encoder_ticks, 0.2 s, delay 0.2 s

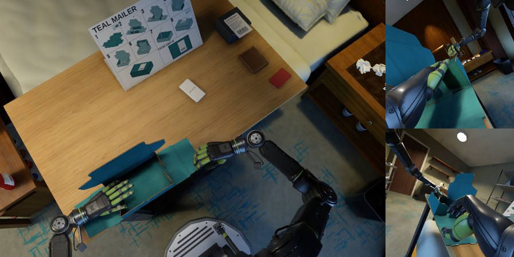R joints 1 51 -7 100 129 -62 -67, 389 -211 65, 4 70 -71, 41 64 65, 40, tips 15 20 125, 21 74 126, 4 75 125, -12 75 122, -27 77 109. L joints 47 38 -60 64 139 -72 -93, 468 117 1, -13 -62 -78, -3 79 -62, 30, tips 56 -104 74, 27 -143 97, 5 -154 102, -18 -145 98, -40 -123 85. Torso joints 359. Base. Camera 264 -67 1125, 25 -18 -95, -58 -81 1
2058,2630,1967,3184,3510,1338,1281,40,15,20,125,21,74,126,4,75,125,-12,75,122,-27,77,109,2578,2483,1365,2778,3633,1231,993,30,56,-104,74,27,-143,97,5,-154,102,-18,-145,98,-40,-123,85,359,0,0,2048

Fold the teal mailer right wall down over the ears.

2126,2609,1938,3092,3489,1209,1101,40,15,20,125,21,74,126,4,75,125,-12,74,122,-27,76,109,2576,2475,1361,2763,3631,1227,991,31,56,-102,76,27,-144,97,5,-153,102,-18,-145,98,-41,-121,87,360,0,0,2048
